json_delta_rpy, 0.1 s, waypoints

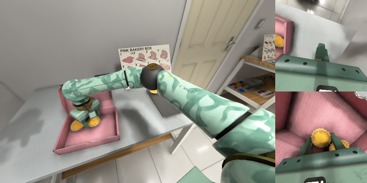R 534 40 28, 1 0 -100, -52 85 0, 62. L 500 329 123, 0 -1 -100, 9 100 -1, 0. Base. Head -28 40. Camera 189 -39 454, 68 -36 -64, -47 -88 0

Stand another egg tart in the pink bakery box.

{"right": {"position": {"x": -0.7, "y": 0.0, "z": 4.2}, "rotation": {"roll": 0.0, "pitch": -0.2, "yaw": -0.6}, "grip": 0.66}, "left": {"position": {"x": 0.4, "y": -0.2, "z": 0.6}, "rotation": {"roll": 0.0, "pitch": -0.2, "yaw": -0.1}}, "base": {"forward": 0.0, "left": -0.1, "turn_left": 0.0}, "head": {"pan": 0.2, "tilt": 0.0}}
